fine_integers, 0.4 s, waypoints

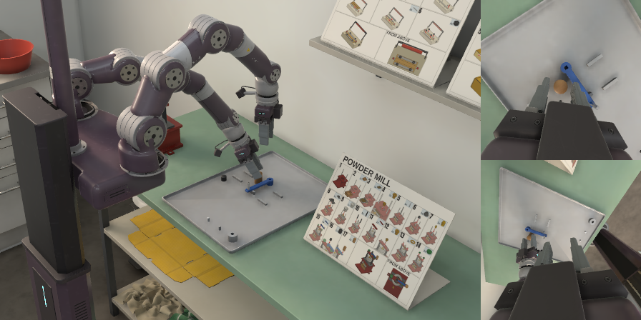R 505 -180 1143, 1 0 -100, -84 -54 -1, 38. L 617 -10 890, 33 -33 -88, -70 -71 0, 44. Base. Camera -806 -1674 2276, 54 66 -52, 78 -63 0
50466,-18020,114260,-27510,15063,-136,3791,61728,-1012,89038,26648,-10986,6603,4396,0,0,0

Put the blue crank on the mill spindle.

50475,-18043,114250,-27508,15063,-129,3791,61756,-1056,87541,26649,-10988,6645,4396,-3,0,0
